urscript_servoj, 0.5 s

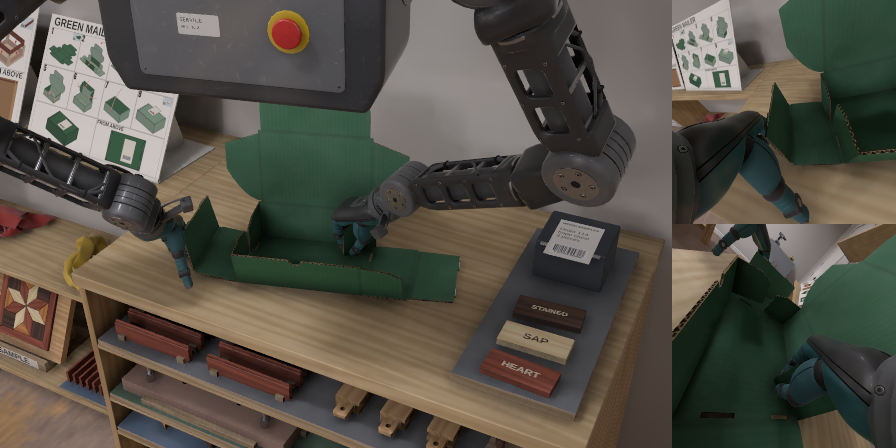R joints 14 32 -72 90 17 -21 -4, 333 -13 18, 20 5 -98, 34 93 12, 0, tips 17 44 123, 19 57 126, 4 53 124, -11 48 120. L joints -33 54 -43 112 -38 -43 120, 195 254 30, 4 -28 -96, -92 -39 8, 96, tips 15 12 123, 21 -107 123, 4 -106 125, -13 -107 122. Torso joints 717. Base. Camera -904 -357 897, 81 24 -54, 28 -96 -2
servoj([0.2388, 0.5535, -1.2578, 1.5704, 0.2973, -0.3652, -0.0634]) # right
rq_move(255) # right
set_thumb([0.017, 0.044, 0.123]) # right
set_index([0.019, 0.057, 0.126]) # right
set_middle([0.004, 0.053, 0.124]) # right
set_ring([-0.011, 0.048, 0.120]) # right
servoj([-0.5780, 0.9363, -0.7425, 1.9464, -0.6653, -0.7459, 2.1028]) # left
rq_move(0) # left
set_thumb([0.015, 0.012, 0.123]) # left
set_index([0.021, -0.107, 0.123]) # left
set_middle([0.004, -0.106, 0.125]) # left
set_ring([-0.013, -0.107, 0.122]) # left
set_torso([0.717])
set_base([0.000, 0.000, 0.0000])

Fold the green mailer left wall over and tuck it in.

servoj([0.2498, 0.5399, -1.2767, 1.5242, 0.3139, -0.3708, -0.0687]) # right
set_thumb([0.018, 0.061, 0.115]) # right
set_index([0.020, 0.042, 0.120]) # right
set_middle([0.005, 0.048, 0.122]) # right
set_ring([-0.012, 0.050, 0.120]) # right
servoj([-0.5727, 0.7389, -0.8220, 1.9955, -0.8429, -1.0054, 2.0403]) # left
rq_move(5) # left
set_thumb([0.016, 0.012, 0.123]) # left
set_index([0.022, -0.101, 0.125]) # left
set_torso([0.716])
set_base([0.000, 0.000, 0.0001])
